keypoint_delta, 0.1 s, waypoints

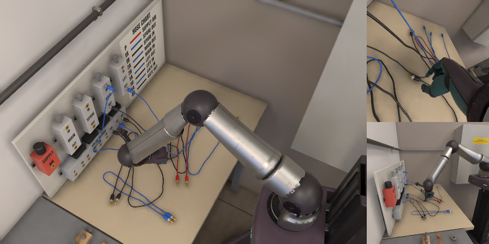R -115 1243 745, -11 98 17, 85 0 53, 12, tips 15 28 124, 15 66 125, 6 44 74, -10 40 66, -21 39 60. Base. Camera 1280, 0 80 59, 100 0 0

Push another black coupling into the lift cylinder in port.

R502520493503499500495499497t500500500i500501500m500500500r500500500l500500500 B500500500
